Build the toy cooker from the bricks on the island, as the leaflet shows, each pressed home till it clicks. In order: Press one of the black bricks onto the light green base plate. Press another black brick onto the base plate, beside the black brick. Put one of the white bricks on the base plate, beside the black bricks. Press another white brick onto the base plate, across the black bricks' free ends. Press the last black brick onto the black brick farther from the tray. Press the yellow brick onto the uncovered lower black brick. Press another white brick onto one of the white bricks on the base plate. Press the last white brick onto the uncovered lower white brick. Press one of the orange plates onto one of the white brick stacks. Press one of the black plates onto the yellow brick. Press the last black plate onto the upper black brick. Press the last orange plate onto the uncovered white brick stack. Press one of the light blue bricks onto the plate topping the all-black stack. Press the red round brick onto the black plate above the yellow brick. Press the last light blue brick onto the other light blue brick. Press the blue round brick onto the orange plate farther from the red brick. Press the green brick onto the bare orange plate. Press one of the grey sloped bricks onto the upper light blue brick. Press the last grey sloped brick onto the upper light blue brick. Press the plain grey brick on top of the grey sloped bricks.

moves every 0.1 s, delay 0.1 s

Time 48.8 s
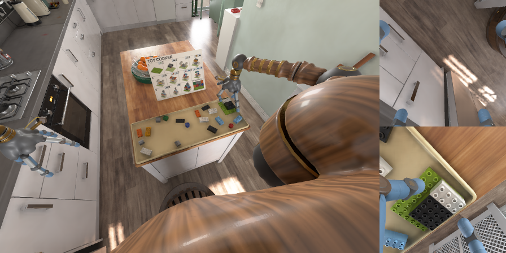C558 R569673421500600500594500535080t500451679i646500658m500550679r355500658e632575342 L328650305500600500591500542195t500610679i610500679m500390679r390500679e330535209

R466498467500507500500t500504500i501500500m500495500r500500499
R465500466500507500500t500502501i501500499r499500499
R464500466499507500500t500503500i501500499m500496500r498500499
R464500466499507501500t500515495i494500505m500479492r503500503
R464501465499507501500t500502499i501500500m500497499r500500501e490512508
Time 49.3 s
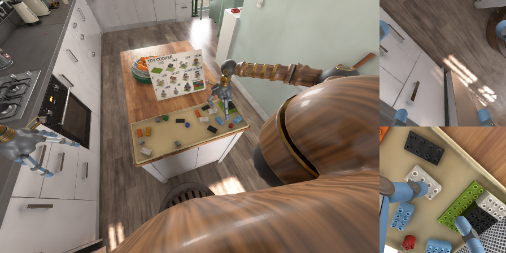C558 R550672403500600501598500522064t500458678i645500658m500541678r354500658e632575343 L328650305500600500591500542195t500610679i610500679m500390679r390500679e331535210

R465502465500507500500t500495502m500507503r499500499
R467501467500507500500
R468501469499507500500
R473501474499506501500r497500497
R479501479500504501500m500501500
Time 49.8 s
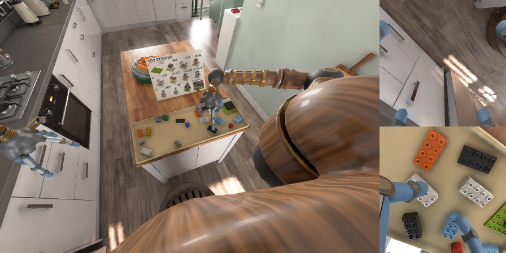C558 R531673386500600500600500508068t500456679i645500658m500543679r357500660e627580347 L328650305500600500591500542195t500610679i610500679m500390679r390500679e331535210

R486500484500502500500
R491499490499502500500
R495499495
hold
hold
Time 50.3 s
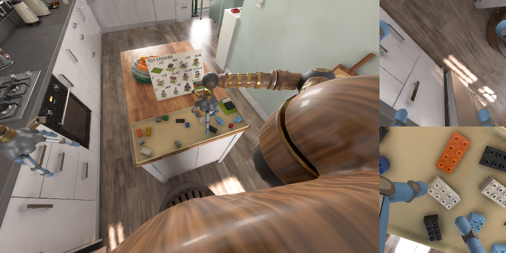C558 R525673380500600500600500504069t500456679i645500658m500544679r356500660e623582350 L328650305500600500591500542195t500610679i610500679m500390679r390500679e331535210

hold
hold
hold
R502500500
hold
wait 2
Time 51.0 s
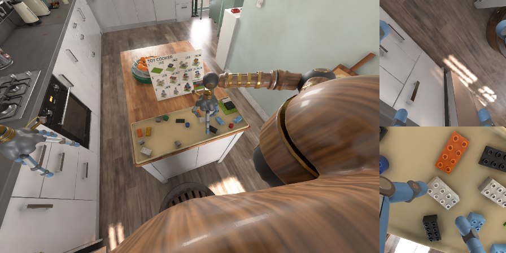C558 R525673380500600500600500504069t500456679i645500658m500544679r356500660e623582350 L328650305500600500591500542195t500610679i610500679m500390679r390500679e331535210

R501506499
R500511499501500500500
R500513499e498512499
R500513499
R501512499
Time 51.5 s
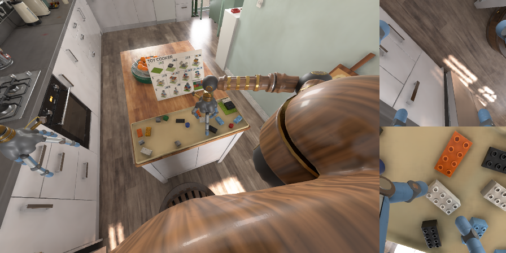C558 R525678380500600500600500504069t500456679i646500658m500544679r356500660e623585350 L328650305500600500591500542195t500610679i610500679m500390679r390500679e331535210

R501511499
R501508499
R501504499
hold
hold
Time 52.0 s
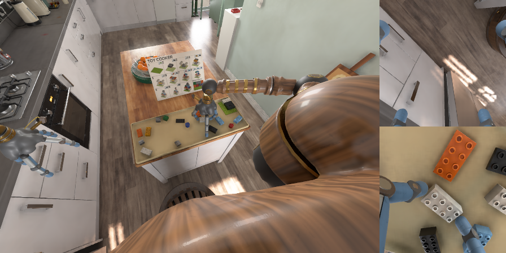C558 R525682380500600500600500504069t500456679i646500658m500544679r356500660e622588349 L328650305500600500591500542195t500610679i610500679m500390679r390500679e331535210

Rt500503500m500497500r498500498
Rt500505500m500495500
Rt500505500m500495500
Rt500505500m500495500r497500497
Rt500501499m500497499
Rt500503499i495500504m500495498r499500499
Ri493500506r501500501
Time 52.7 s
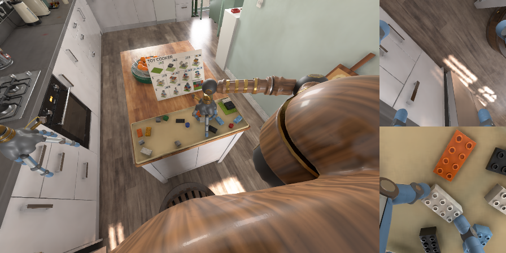C558 R525682380500600500600500504061t500460679i645500658m500540679r358500661e622588349 L328650305500600500591500542195t500610679i610500679m500390679r390500679e331535210

Rt500505499i492500506m500494498r502500502
Ri492500506r502500502
hold
Ri495500504r502500501
hold
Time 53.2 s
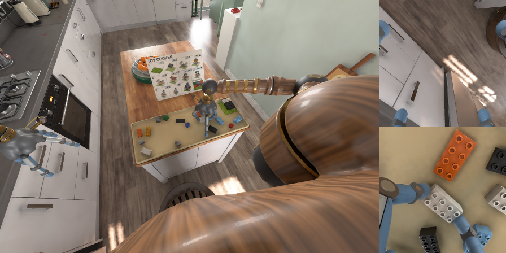C558 R525682380500600500600500504060t500460679i635500666m500540679r362500664e622588349 L328650305500600500591500542195t500610679i610500679m500390679r390500679e331535210

R501495499
R502489500
R506482502500499500500
R513479504500498500500
R526481508500496501500
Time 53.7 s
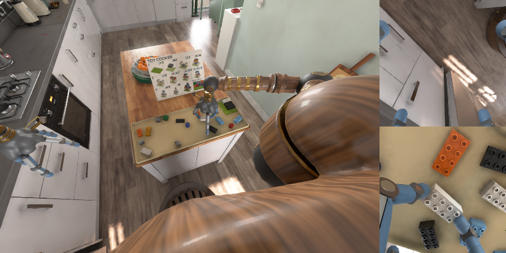C558 R527677381500600500600500505060t500460679i632500668m500540679r367500669e623585349 L328650305500600500591500542195t500610679i610500679m500390679r390500679e331535210

R538487512500493501500
R545492515500492500500e522488479
R546496516499492500500
R547498517500493500500
R547498517500493500500
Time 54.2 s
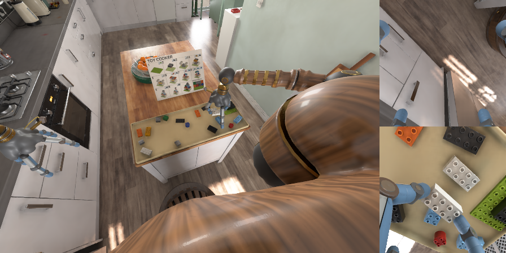C558 R548671389499600500598501518060t500460679i632500668m500540679r368500669e635576339 L328649305500600500591500542195t500610679i610500679m500390679r390500679e331535210

R546499516500492499500
R544499515500493499500
R540500513500494500500e510498485
R535501511500494500500
R528503509501495500500
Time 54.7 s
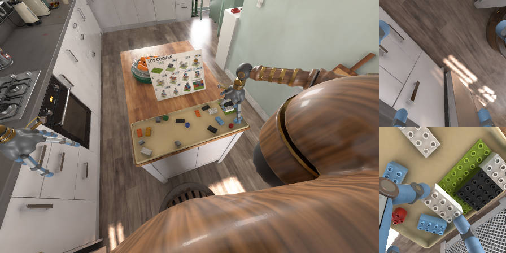C558 R572672397499600499595501531060t500460679i632500668m500540679r368500669e643572328 L328650305500600500591500542195t500610679i610500679m500390679r390500679e331536210

R521505507501497499500
R514505504500498499500
R509503503
R505501501501499500500
hold
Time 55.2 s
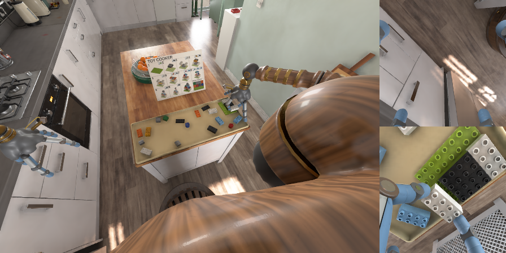C558 R580674401500600500593500536060t500460679i632500668m500540679r368500669e645572325 L328650305500600500591500542195t500610679i610500679m500390679r390500679e330536210

hold
hold
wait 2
R499499499
hold
hold
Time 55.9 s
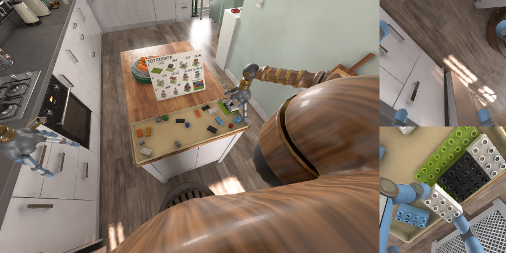C558 R580674400500600500593500536060t500460679i632500668m500540679r368500669e645572324 L328650305500600500591500542195t500610679i610500679m500390679r390500679e330536210

hold
R500504499499500500500
R499509499
R499512500
R499511501
R500506501
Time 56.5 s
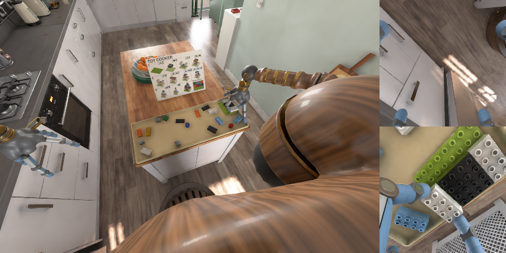C558 R580678401500600499593501536060t500460679i632500668m500540679r368500669e645574326 L328650305500600500591500542195t500610679i610500679m500390679r390500679e330536210

R500502500
hold
R500500499
R500500499
hold
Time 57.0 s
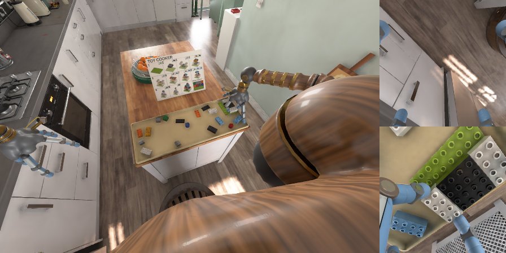C558 R580680401500600499593500536060t500460679i632500668m500540679r368500669e644575326 L328650305500600500591500542195t500610679i610500679m500390679r390500679e330536210

hold
Rt500507497i500500499m501491497
R500500499t500516493m501478491r495500496
R500501499t500526487i497500501m501464482r496500497
R500502499t500530484i493500504m500457476r499500499
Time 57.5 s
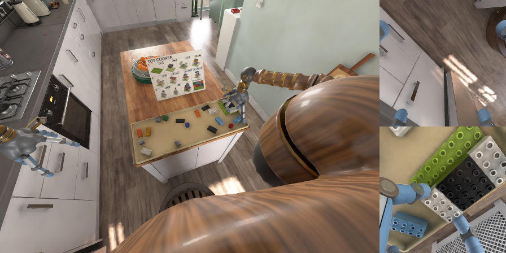C558 R580680401500600499593500536059t500461679i631500668m500539679r368500669e644575326 L328650305500600500591500542195t500610679i610500679m500390679r390500679e330536210

R500504499r501500500
R501507499i493500504r502500501
R501510499i493500504
R501512499i493500504r498500498
R501514499t500528486i494500503
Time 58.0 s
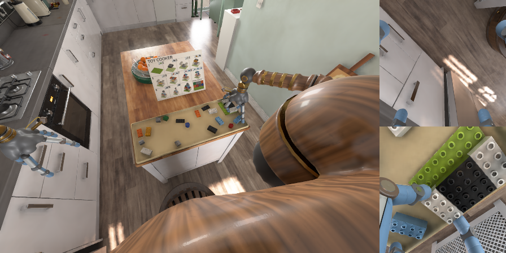C558 R580681402500600500593500536056t500463677i623500673m500539678r374500673e644576327 L328650305500600500591500542195t500610679i610500679m500390679r390500679e331536211

R501515499i495500503
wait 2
R501514499
R501515498
hold
R502515497
R501515499499501501500
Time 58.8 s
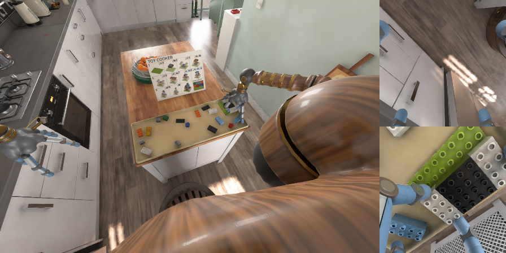C558 R580682403500600500593499537056t500462678i619500676m499538677r377500675e644576328 L328650306500600500591500542195t500610679i610500679m500390679r390500679e331536212

R500515500
hold
R501515499
hold
hold
R501509499
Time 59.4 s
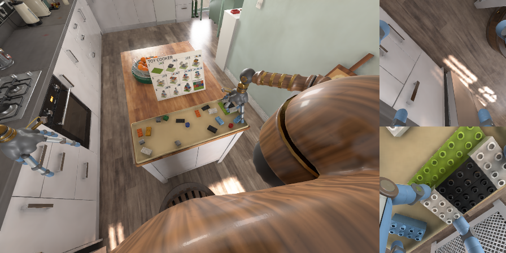C558 R580682403500600500593500536056t500462678i619500676m499538677r377500675e644576328 L328650306500600500591500542195t500610679i610500679m500390679r390500679e331536212

R501504499t500522490i498500501m501468485r495500497
R501502499t500508497i499500500m500488496r498500499
R500500499t500499500i499500500m500499500r499500500e500505499
R500499499i499500500m500501500e500505499
R500499498t500499500i500500501m500501500e500501500
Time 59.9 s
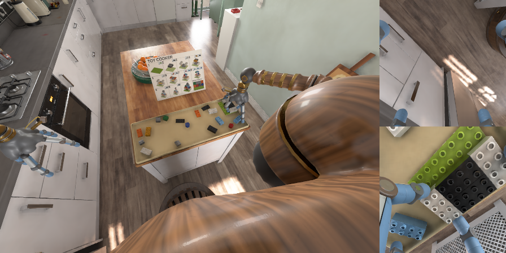C558 R580681402500600499593500536060t500460678i619500675m499539678r376500674e644576326 L328650305500600500591500541195t500610679i610500679m500390679r390500679e330535210

R501498498t500499499m500502499r501500501
R501497499t500494500i509500495m500506500r493500496
R500497499t500489500i514500491m501512501r488500492
Ri519500488m501510502r488500491
Rt500495500i516500489r484500488
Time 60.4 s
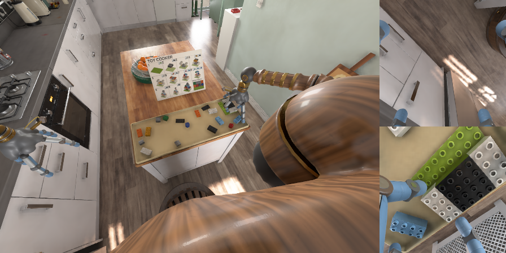C558 R580680401500600499593501536077t500451678i629500670m499547678r370500670e644576326 L328649305500600500591500542195t500610679i610500679m500390679r390500679e330535210

Ri512500491
R500499499i507500494m500501500r489500491
R500494499t500500501r493500494
R500487499t500501501i503500497m500499500r495500496
R501478499500497500500t500502500i499500500m500494499r498500498
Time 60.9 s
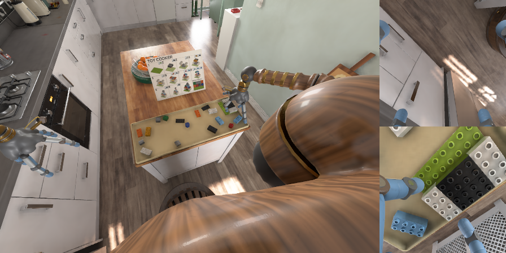C558 R580678401500600499593501536084t500448679i644500659m500551679r356500660e644575326 L328650305500600500591500542195t500610679i610500679m500390679r390500679e330535210

R500473499500492500500t500502500i501500499m500497500r498500498
R499481499500485500500t500502499m500498499
R500493499500480500500t500504499i497500503m500497499r500500499
R500500499500483500500t500505500i501500500m500496500r497500497
R501501499500489500500
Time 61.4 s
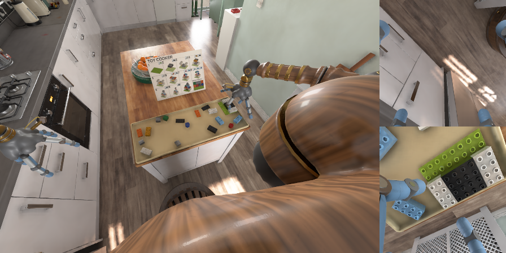C558 R580670401500600500582500557075t500452678i644500659m500547678r358500662e645568326 L328650305500600500591500542195t500610679i610500679m500390679r390500679e331535210

R500500499500492500500t500503501m500497501
R500500499500493500500t500504500m500496500
R500500499500493500500t500505500m500496500
R500500499500493500500t500505500m500495500
R500500499500493500500t500505500m500496500
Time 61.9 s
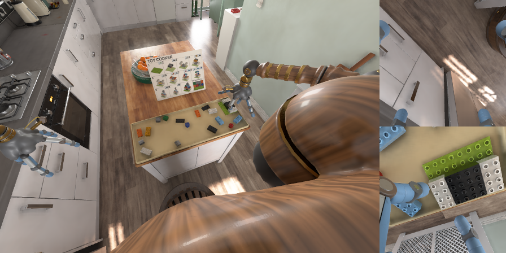C558 R580670401500600499572500569063t500459679i645500659m500541679r358500661e645567326 L328650305500600500591500542195t500610679i610500679m500390679r390500679e330535210

R500500499500493500500t500507500m500493500
R500500499500494500500t500505500m500495500e500504500
R500500499500494500500t500506500m500493500
R501500499500494500500t500505500
R500500499500494500500t500505500m500493500
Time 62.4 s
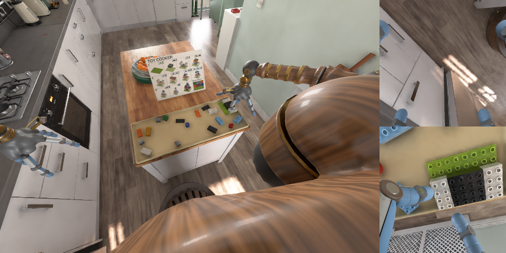C558 R580671401500600499563501578046t500468679i645500659m500533679r358500661e645568326 L328650305500600500591500542195t500610679i610500679m500390679r390500679e330535210

R500500499500494500500t500505500
R500500499500494500500t500505500m500493500
R500500499501495500500t500505500
R500500499501495500500t500507500m500493500
R501501499500496500500t500505500
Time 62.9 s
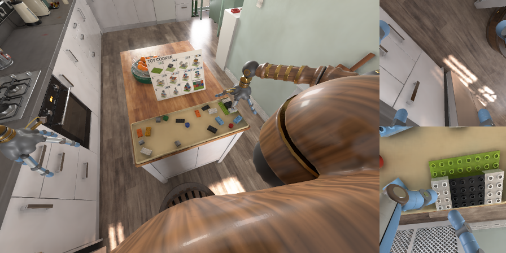C558 R580672401500600500554500584030t500475679i645500659m500525679r358500661e645567327 L328650305500600500591500542195t500610679i610500679m500390679r390500679e330535210

R501501499500496500500t500505500m500493500
R500501499500496500500t500505500
R500501498500496500500t500505500m500494500
R500501498500497500500t500505500m500494500
R501501499500497500500t500505500m500494500
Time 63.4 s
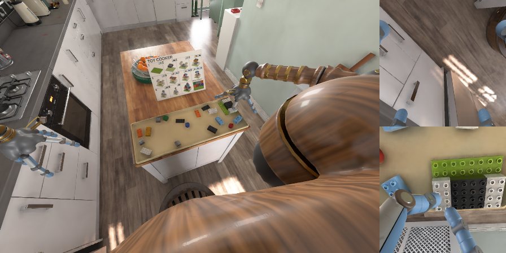C558 R580672401500600500547500588014t500484679i645500659m500517679r358500661e644567327 L328650305500600500591500542195t500610679i610500679m500390679r390500679e330535210

R500501499500497500500t500505500m500494499
R500501499500497500500t500505500m500494499
R500502499500497500500t500505500m500494500
R501502499500497500500t500505500m500495500
Rt500503499i500500499m500496498r497500497
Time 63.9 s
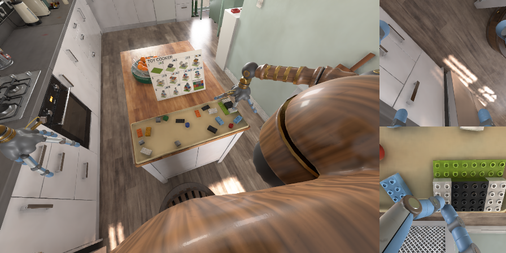C558 R580674401500600499542501591000t500491679i645500659m500509680r358500661e644568327 L328650305500600500591500542195t500610679i610500679m500390679r390500679e330535210

Rt500505497i498500502m500494496r500500499
Rt500505497i497500503m500494496r501500501
Ri498500502m500494497r501500501
R500500499i497500502r501500500
R500504499r501500501
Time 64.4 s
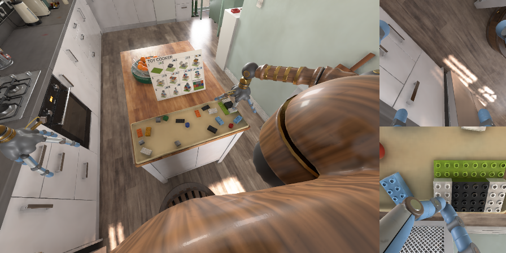C558 R580674401500600499541501591000t500493679i641500662m500508679r360500663e644568327 L328650305500600500591500542195t500610679i610500679m500390679r390500679e330535210

R500508498501500500500t500504498i498500501
R500508498r504500503
R500506499i504500497r501500501
R500506499t500503498
R500508499
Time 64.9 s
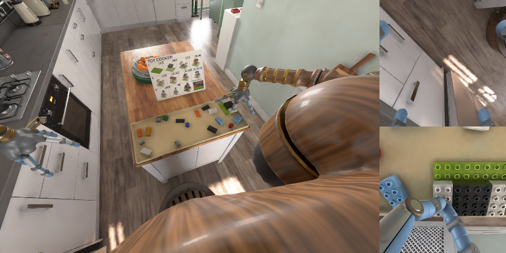C558 R580677401500600500541500591000t500493679i634500668m500508679r365500667e644570327 L328650305500600500591500542195t500610679i610500679m500390679r390500679e330535210

R500510500t500503498
R500513500t500504499m500494497
R500514500
R501515500
Rt500502499
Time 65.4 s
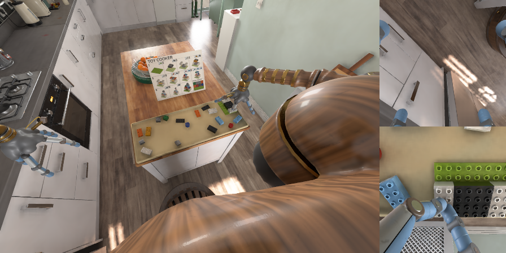C558 R580677402500600500541500591000t500495678i636500666m500509679r362500665e644570329 L328650306500600500591500542195t500610679i610500679m500390679r390500679e331536212

R501515501
R501511501
R501505501
R501498501
R500491500
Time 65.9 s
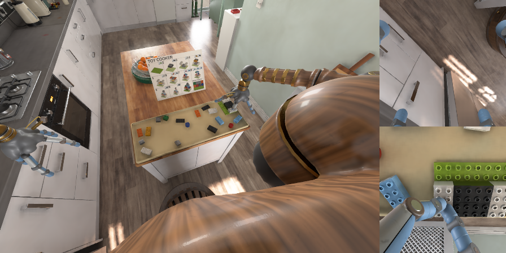C558 R580677402500600500541500591000t500494679i636500666m500508679r362500665e644570328 L328650306500600500591500542195t500610679i610500679m500390679r390500679e330536211

R500480498e503493496
R500474497e504489495
R501482498
hold
hold
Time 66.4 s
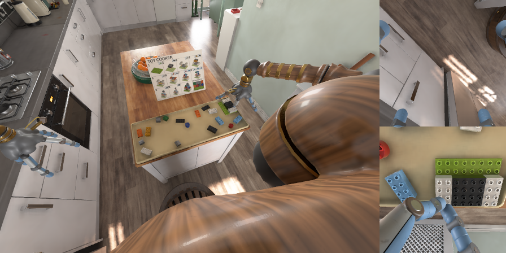C558 R580669401500600500541500591000t500493679i636500666m500509679r362500665e645566326 L328650305500600500591500542195t500610679i610500679m500390679r390500679e330535210

hold
R500500499
hold
Rt500503498m500494497
R500499498
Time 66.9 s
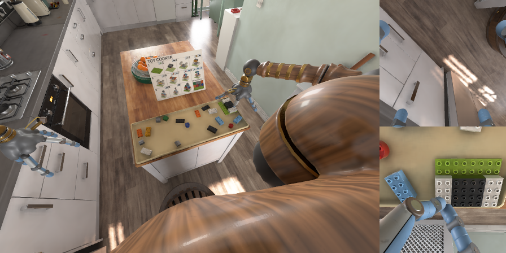C558 R580669401500600500541500591000t500493679i636500666m500509679r362500665e645566326 L328650305500600500591500542195t500610679i610500679m500390679r390500679e330535210

hold
hold
R497500495t500503498m500495497
R493500491t500501499i504500497m500497498r498500498
R487501485500502500500t500494500i505500496m500504499r495500496
R481501480t500496500i505500496m500503500r492500493
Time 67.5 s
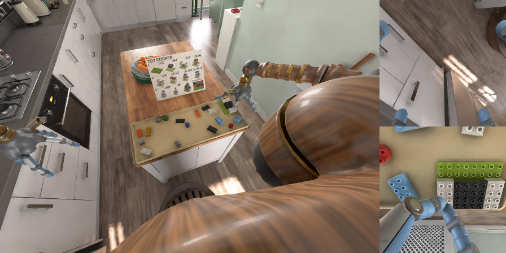C558 R578669399500600500541500591000t500492679i637500666m500508679r362500665e645566326 L328650305500600500591500542195t500610679i610500679m500390679r390500679e330535210

R474502474500503500500t500491500i505500496m500509500r491500492
R470503470500503501500t500497500i505500495m500504500r495500496
R467503467500504501500t500493500i505500495m500508500r496500496
R466503465500504500500t500498500i505500496m500504500r497500497e494512508
R466503465500504500500t500492500i503500497m500508500
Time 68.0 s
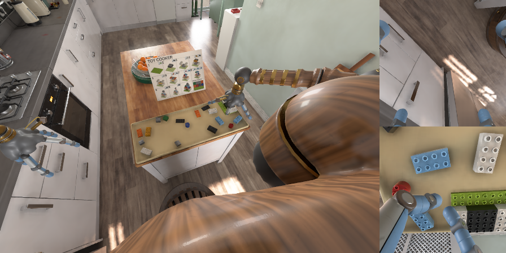C558 R564671385500600500547500588011t500484679i641500662m500515678r356500659e644567327 L328650305500600500591500542195t500610679i610500679m500390679r390500679e330535210

R466504466500503501500t500490500i505500496m500511500
R467503466499503501500i502500498
R469503468499503500500
R474502473500503500500
R480502478500502500500e492513510
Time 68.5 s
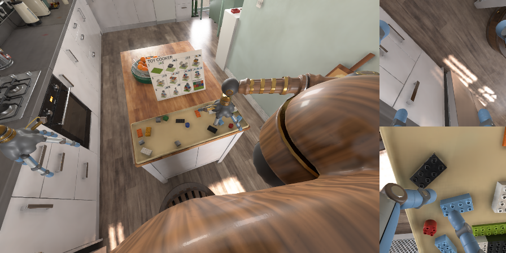C558 R546673368500600500553500585035t500473679i646500658m500527678r354500657e640573333 L328650305500600500591500542195t500610679i610500679m500390679r390500679e330536210

R486501484499502501500
R491501490
R496500495
hold
R501500499500500500500
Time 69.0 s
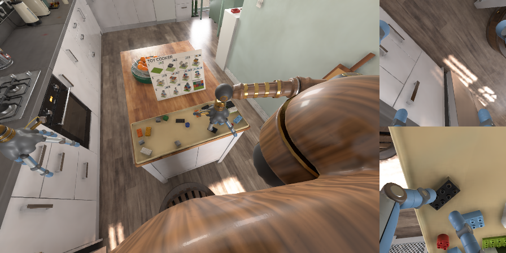C558 R538673360499600500555500583036t500472679i646500657m500528678r354500657e637577337 L328650305500600500591500542195t500610679i610500679m500390679r390500679e331535210

hold
hold
R500505499
R500511499
R501513499
R501512499
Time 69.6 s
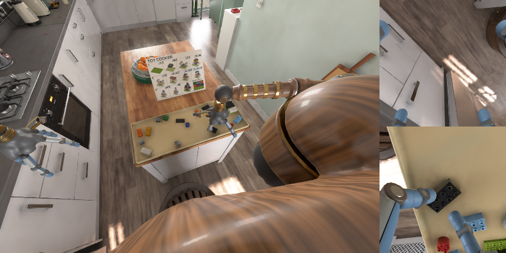C558 R538676360500600500555500583036t500472679i646500657m500528678r354500657e637578337 L328650305500600500591500542195t500610679i610500679m500390679r390500679e331535210

R501512499
R500511499
R500508499
R501504499
hold
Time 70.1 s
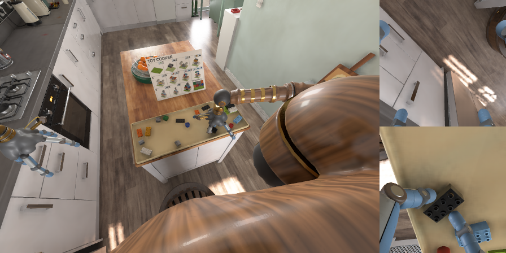C558 R538682360500600500555500583036t500472679i646500657m500528678r354500657e636582337 L328650305500600500591500542195t500610679i610500679m500390679r390500679e331535210

hold
Rt500503500m500498500
Rt500505500m500496500
hold
Rt500505500m500496500
Rt500501500m500499500
